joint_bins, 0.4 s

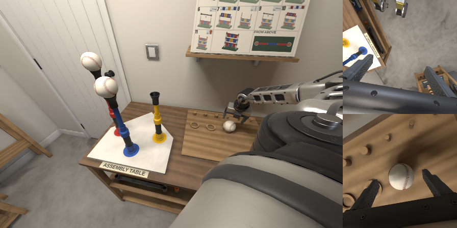R joints 81 106 -114 85 -102 47 57, 222 -689 109, 10 -29 -95, -94 -35 0, 93. L joints 160 40 -112 100 -35 107 -122, 292 177 570, 0 0 -100, 0 100 0, 110. Torso joints 483. Base. Head -43 40. Camera 102 -58 586, 56 -52 -64, -68 -73 0

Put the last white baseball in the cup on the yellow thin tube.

121 111 106 113 136 101 135 215 128 128 128 128 128 128 128 255 128 128 128 128 128 128
